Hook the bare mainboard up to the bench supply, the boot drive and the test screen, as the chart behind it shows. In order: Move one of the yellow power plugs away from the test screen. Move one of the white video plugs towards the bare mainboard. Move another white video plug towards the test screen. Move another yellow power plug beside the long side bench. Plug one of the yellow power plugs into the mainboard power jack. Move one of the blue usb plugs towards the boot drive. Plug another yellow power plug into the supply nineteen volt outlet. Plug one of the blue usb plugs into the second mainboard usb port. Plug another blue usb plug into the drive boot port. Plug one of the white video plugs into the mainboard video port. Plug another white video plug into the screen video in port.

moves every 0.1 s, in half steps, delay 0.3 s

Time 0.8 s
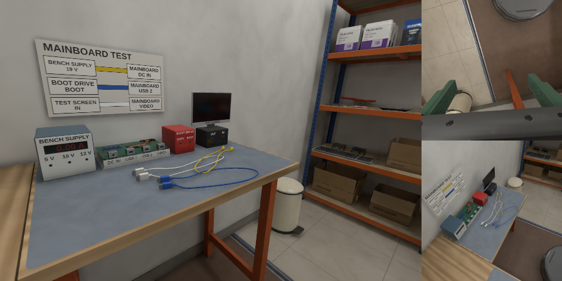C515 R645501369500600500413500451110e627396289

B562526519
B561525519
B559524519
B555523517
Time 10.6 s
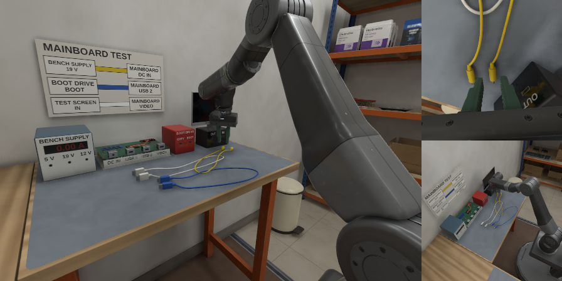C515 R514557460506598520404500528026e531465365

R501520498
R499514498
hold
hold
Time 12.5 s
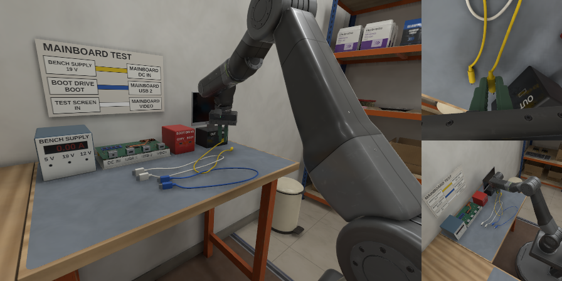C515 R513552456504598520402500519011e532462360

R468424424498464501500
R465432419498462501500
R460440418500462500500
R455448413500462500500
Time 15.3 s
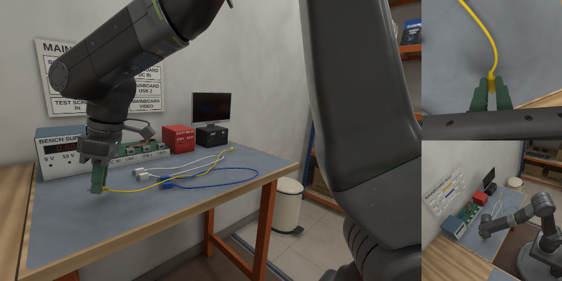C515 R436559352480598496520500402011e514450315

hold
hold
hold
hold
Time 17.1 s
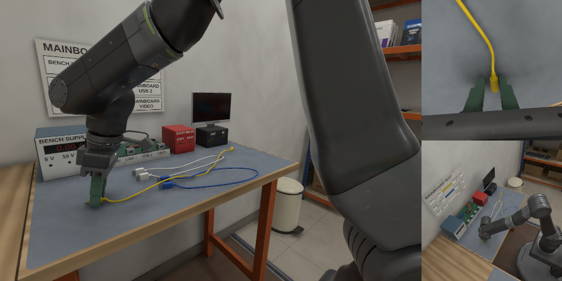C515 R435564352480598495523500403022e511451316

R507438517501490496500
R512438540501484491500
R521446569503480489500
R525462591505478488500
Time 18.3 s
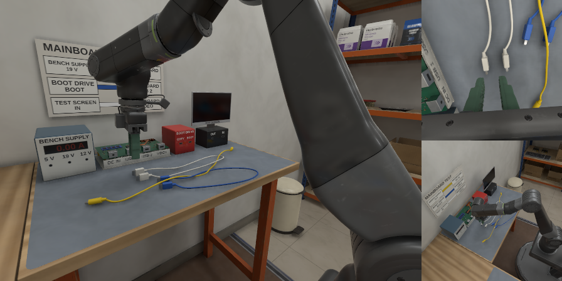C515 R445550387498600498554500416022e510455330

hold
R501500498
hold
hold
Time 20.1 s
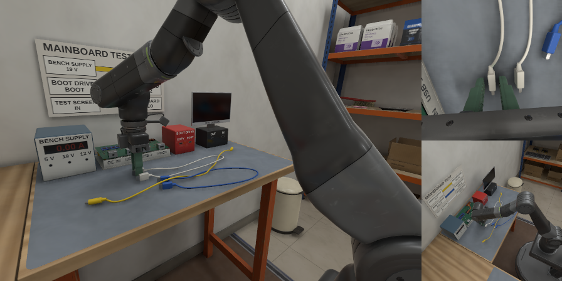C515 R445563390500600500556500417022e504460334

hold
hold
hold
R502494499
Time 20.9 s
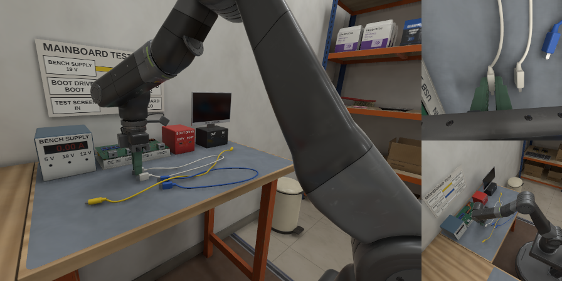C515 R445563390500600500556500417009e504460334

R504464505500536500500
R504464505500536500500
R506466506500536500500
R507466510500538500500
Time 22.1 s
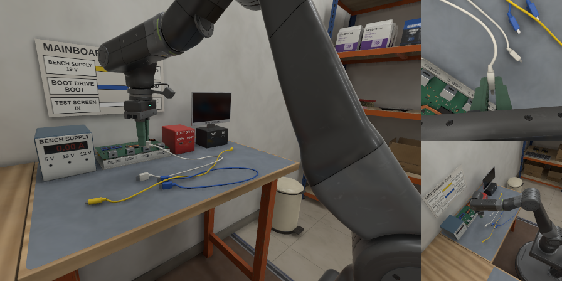C515 R449542396500600500483500401009e511456333

R524492524500538500500
R526496523500536500500
R526498523500536500500
R526500523500538500500
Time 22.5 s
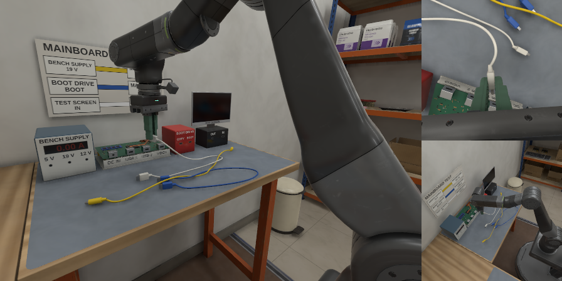C515 R455539402500600500453500412009e514455335

R525504522500538500500
R527508521500538500500
R527510521500536500500
R525510520502536499500
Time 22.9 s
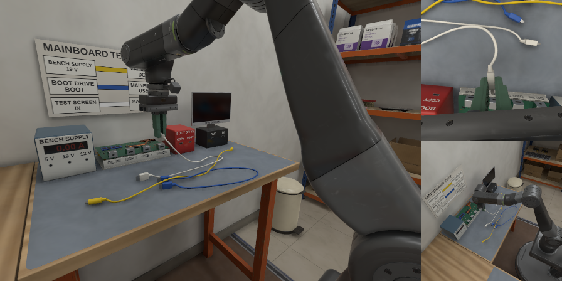C515 R459539407500600500432500426009e515455337

R525512520502538499500
R524514518500538500500
R524518518500536500500
R524520516500536500500
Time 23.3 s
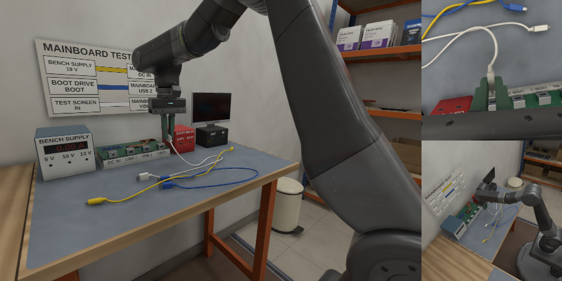C515 R466542412500600500412500452009e517456340

R521522514500536500500
R521524513500538500500
R520526511500538500500
R517526509500536500500
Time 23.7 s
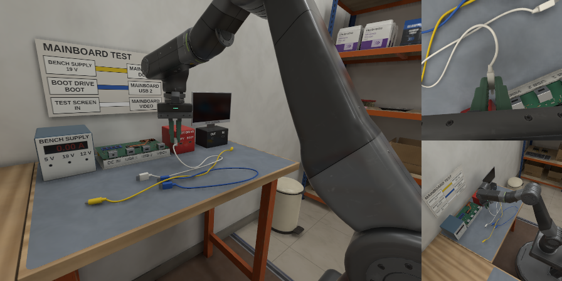C515 R470546416500600500402500478009e518457343

R515528508502536501500
R514528506502536501500
R512528505500536500500
R509528501500534500500
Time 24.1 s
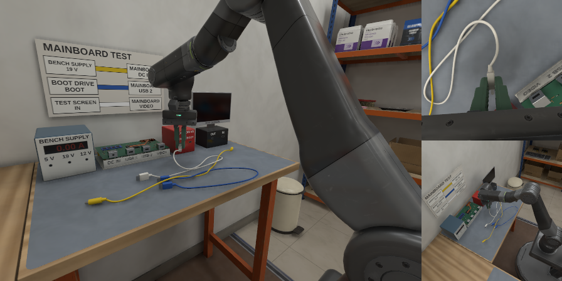C515 R474553418500600500400500507009e518458345

R504526501500526500500
R504522499500520500500
R502522499500512500500
R502520499
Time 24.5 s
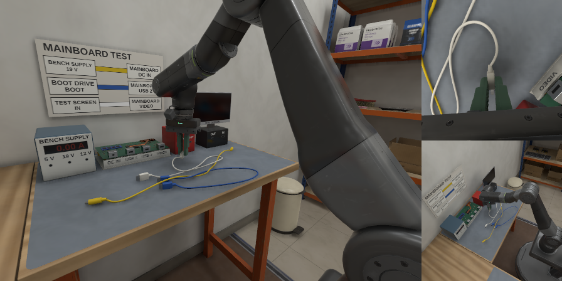C515 R476558419500600500404500529009e518459347

R501512498500502500500
hold
hold
R501506498500500500512
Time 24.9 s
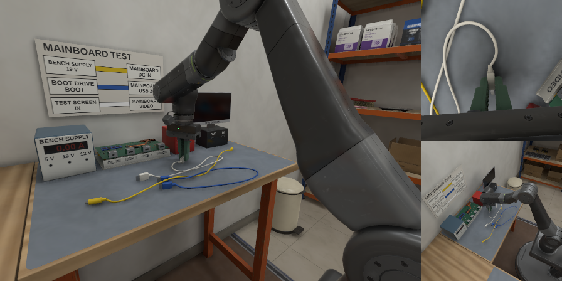C515 R476562419500600500407500537009e517460348

hold
hold
hold
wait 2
R502494499
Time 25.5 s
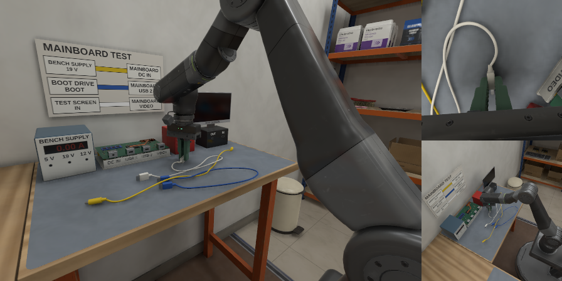C515 R476562419499600500407500537013e517460348

R502480499
R502466499500498500500
R499462498500488500500
R499468496500476500500
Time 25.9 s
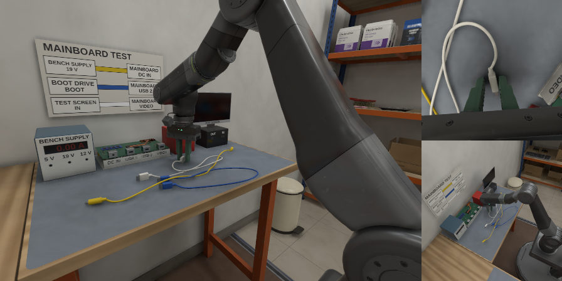C515 R476563419500600500407500537021e517460348

R498472492500468500500
R495474491500464500500
R492476488500462500500
R491478484500462500500
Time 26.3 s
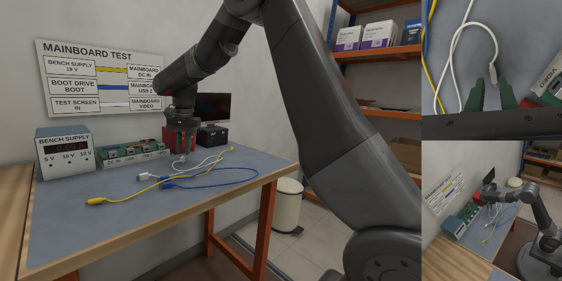C515 R476556419500600500404500528021e518458346

R490480480500462500500
R489482478500462500500
R489484478500462500500
R489486478500462500500
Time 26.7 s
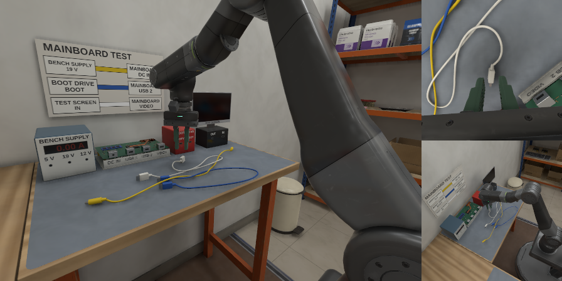C515 R474551417500600500400500500021e519457344

R487490477500462500500
R487490477500462500500
R487492477500462500500
R487492477500462500500
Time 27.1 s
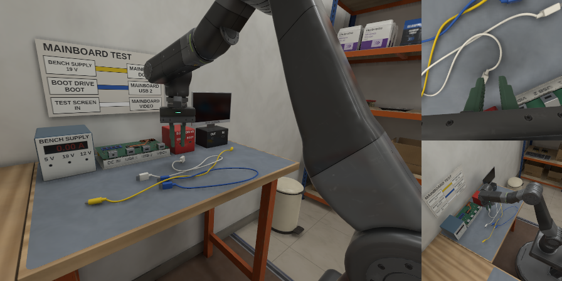C515 R471547411500600500405500468021e519455340

R486492475501462502500
R486492475501462502500
R487494477500462500500
R486498475500462500500
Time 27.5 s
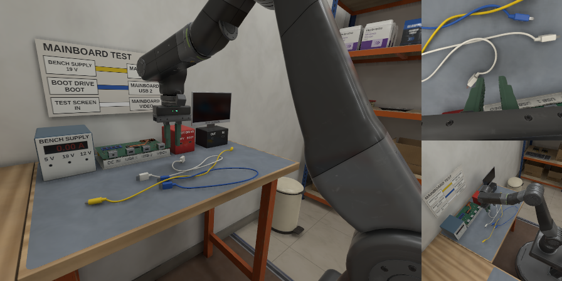C515 R468546407500600500417500444021e519454337

R486498475500462500500
R486498475500462500500
R486498475500462500500
R486498475500462500500
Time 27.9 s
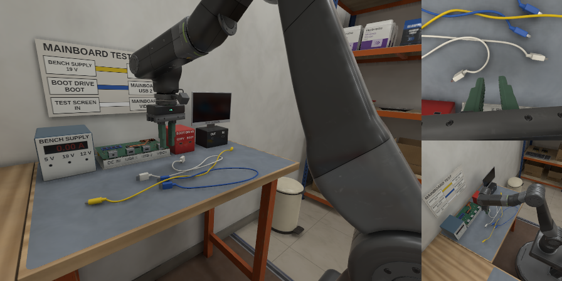C515 R465545402500600500437500422021e519453334

R487500477500462500500
R487502477500462500500
R488502474500462500500
R488504474500462500500
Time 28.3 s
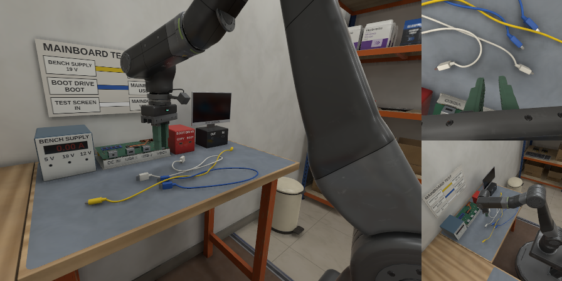C515 R461545397500600500462500407021e518452332

R487504477500462500500
R487506477500462500500
R487508477500462500500
R487508477500462500500
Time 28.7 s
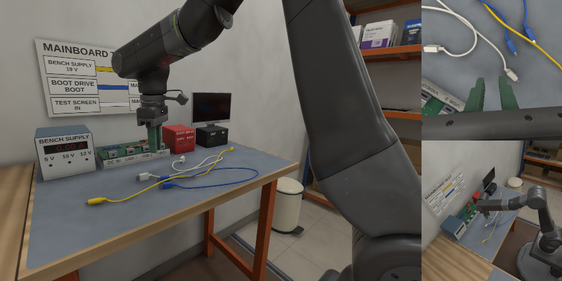C515 R458546391500600500491500400021e517452329

R489512478498462501500
R490514480499462502500
R490514482501462502500
R493514485500466500500
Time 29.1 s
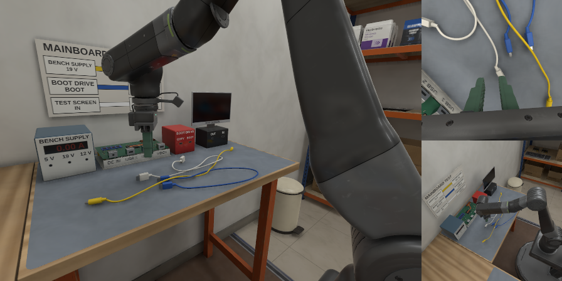C515 R455548387500600500520500402021e516452328

R495516491500472500500
R498516494500478500500
R501514496500486500500
R501514496500492500500
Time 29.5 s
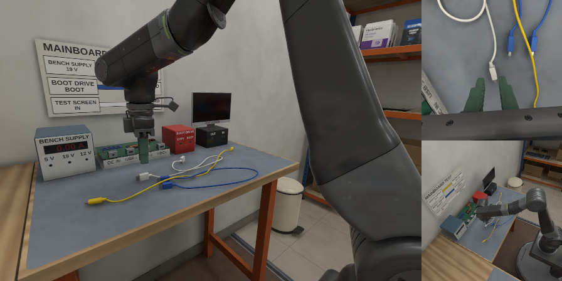C515 R452551383500600500547500412021e514452327

hold
hold
R502498499501500502500
hold
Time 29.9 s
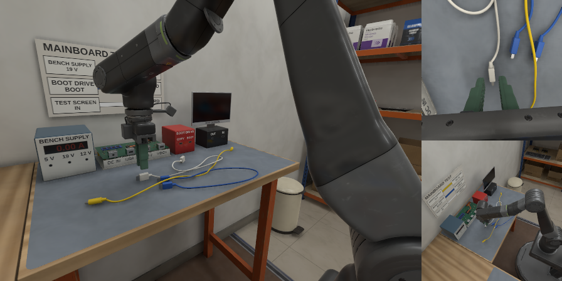C515 R452555382500600500557500418021e513453327

hold
R499512498
R498526499
R498530499
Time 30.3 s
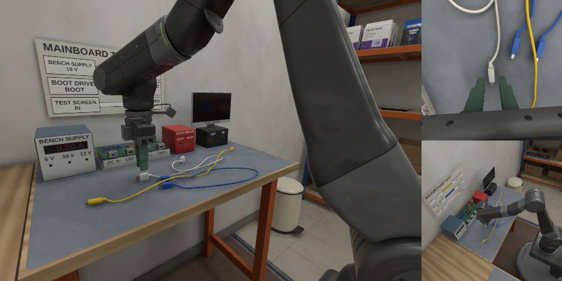C515 R452555382500600500558500418021e513453327

R501524498
R501518498
R502514499
hold
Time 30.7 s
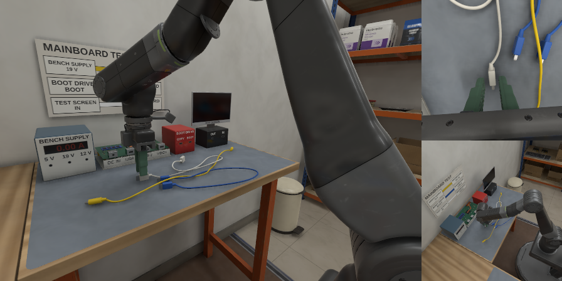C515 R451560382500600500558500418021e511455328

hold
R502498499
hold
R502498499500500500479
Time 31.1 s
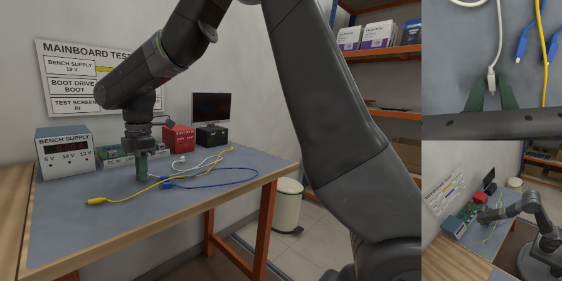C515 R451564381500600500558500418021e509455329

R502498499
hold
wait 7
R504496499
R510478493
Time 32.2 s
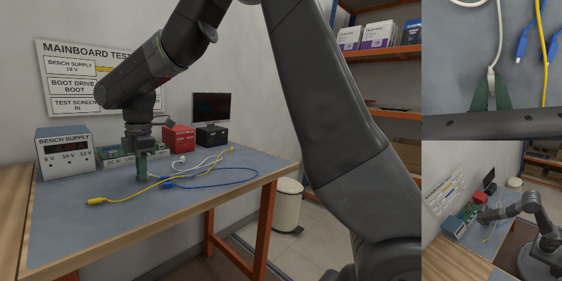C515 R451563381500600500558500418010e509455329

R519458486
R541442477
R563434474
R576430483
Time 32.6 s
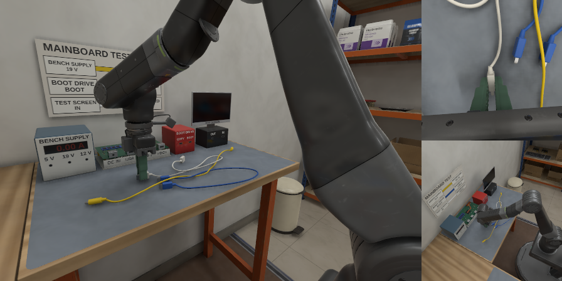C515 R452562381500600500558500418009e511454328

R584434493499498498500
R587438505
R588442515
R591446525
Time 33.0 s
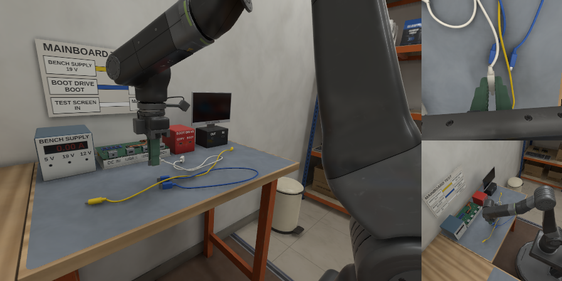C515 R464548376499600500558501418009e525446321

R592450533
R589456540500498500500
R589460544
R590464548
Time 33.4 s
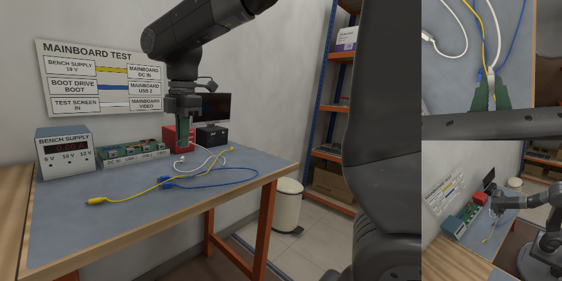C515 R485534380499600500558500419009e542441314

R589468550
R588472555
R588478557501498498500
R588482561
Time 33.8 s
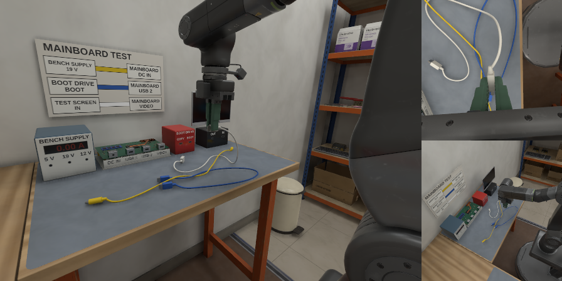C515 R503526388499600499559500419009e548440313

R588486561
R586490564
R586494564
R584498564
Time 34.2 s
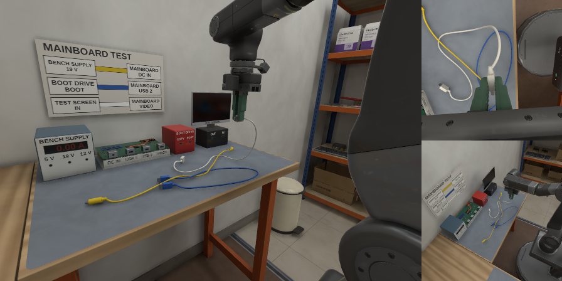C515 R522521400499600500560500420009e551440316

R585504566500498500500
R585510566
R582514565
R579522562
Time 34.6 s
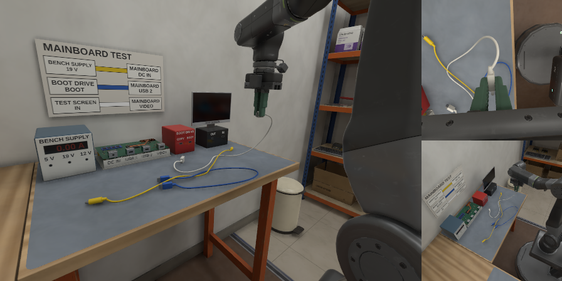C515 R543520416499600500560500420009e552442328

R577534560501498498500
R569550556
R558564545
R528580517
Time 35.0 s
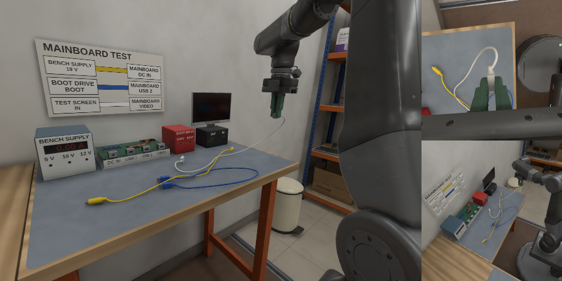C515 R562524430499600499561500421009e556447342

R496588487
R466582462502498499500
R446570447
R441558443
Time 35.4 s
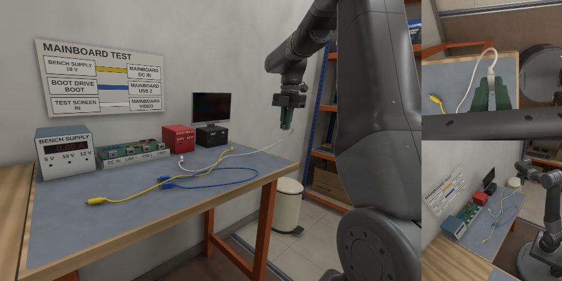C515 R572538438499600499561500421009e558451351

R444548446
R453540456
R462534465
R477526478
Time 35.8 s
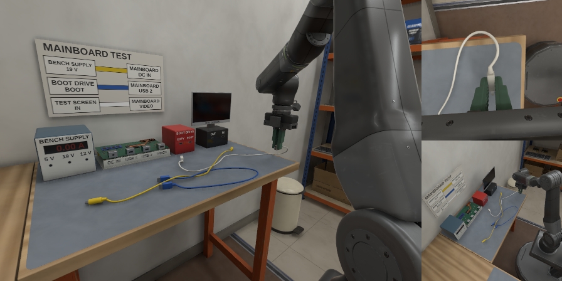C515 R562554429500600500562500422009e554450348

R490520488
R496510495
hold
hold
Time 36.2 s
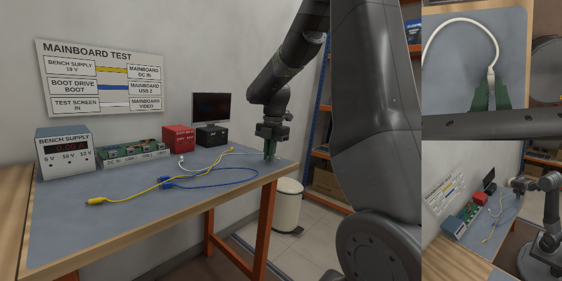C515 R553563421500600500562500422009e551450347

R499500498
hold
hold
R497502497
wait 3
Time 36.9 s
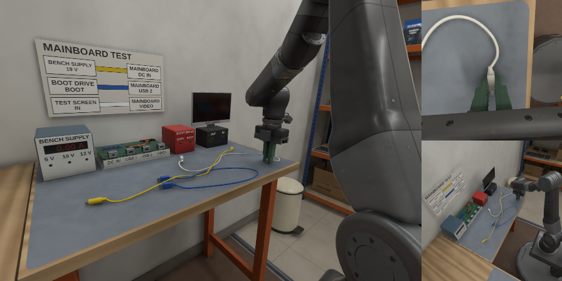C515 R553563421500600500562500422009e551450347

R499502496500500500517
hold
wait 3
R500498500
R500488500
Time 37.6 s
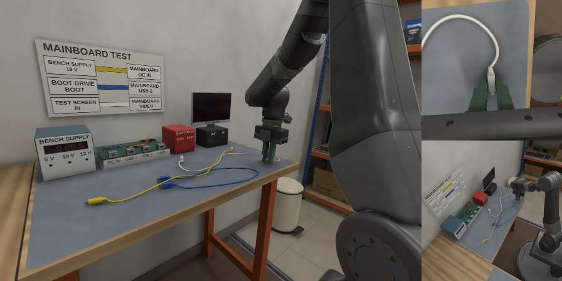C515 R553564421500600500562500422024e551450347

R499472498
R499462498500506500500
R498464501501516502500
R497470503499526502500
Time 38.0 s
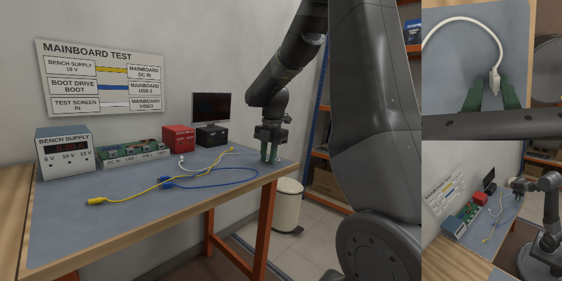C515 R553563421500600500562500422026e551449346

R495472506499534502500
R492474509499538502500
R489476512499538502500
R486478515499538502500
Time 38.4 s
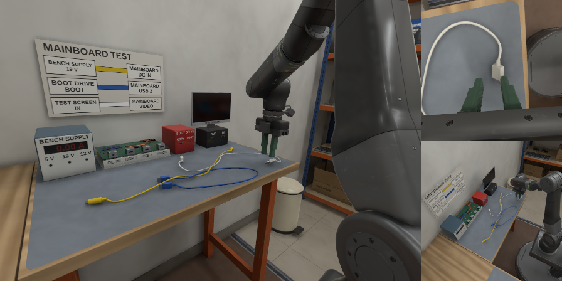C515 R552555421499600499550500413026e551448343

R484482515499538502500
R484484517499538504500
R485486519499538504500
R483488520501538502500
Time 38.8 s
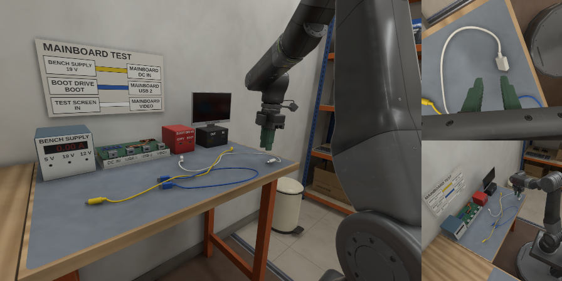C515 R550551424497600499526500403026e551448343

R481490520501538502500
R482490518501538504500
R483492520501536504500
R481492520501536504500
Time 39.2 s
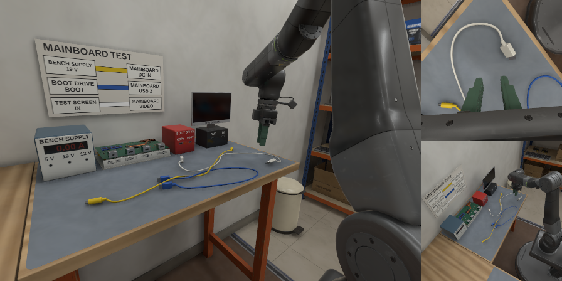C515 R546548429494600500493500400026e550449346

R481494520501538504500
R483496520501538504500
R481496520502538501500
R481496520502538501500
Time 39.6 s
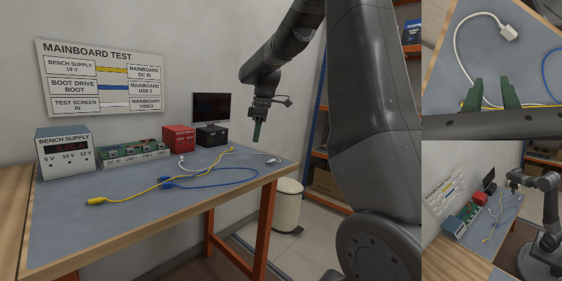C515 R542546434492600502468500405026e549450347

R481496520503538503500
R484498522503538503500
R481500520503538503500
R481500520502538501500
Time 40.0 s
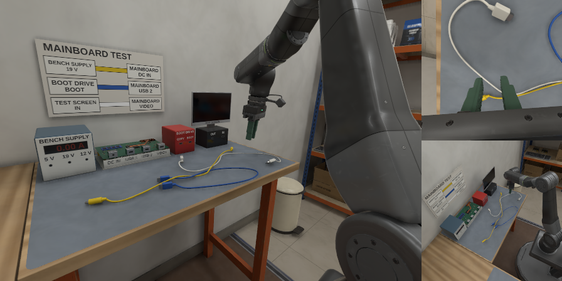C515 R538546439491599506439500421026e547452350

R481500520502538501500
R483502520503536503500
R483502520503536503500
R481502520502538501500
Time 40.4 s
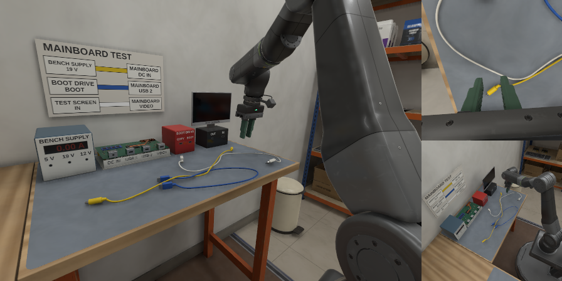C515 R534546444492599510421500439026e545453352

R481506520504538501500
R483508520504538501500
R483508520504538501500
R482510518504538499500
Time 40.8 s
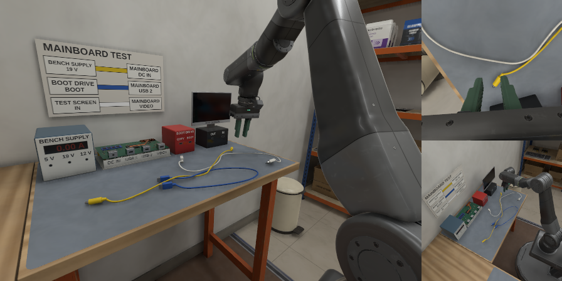C515 R530547449494599514407499464026e543455355

R484514517502538499500
R486514517502536501500
R487516512504534501500
R492516509504530499500
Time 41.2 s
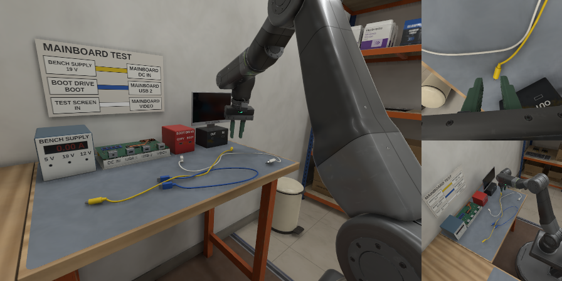C515 R526549454499598518400500493026e539458358

R495516506502526499500
R497516503502520499500
R498514499502512499500
R499510498
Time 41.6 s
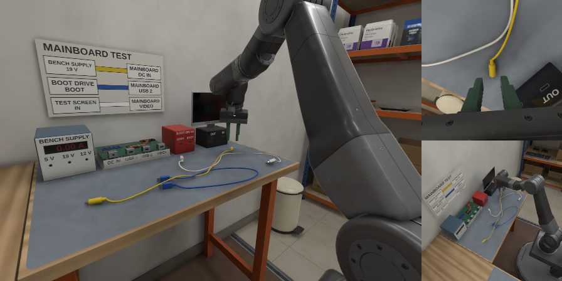C515 R524553457504598519402500521026e536461362

R499504498
hold
hold
hold
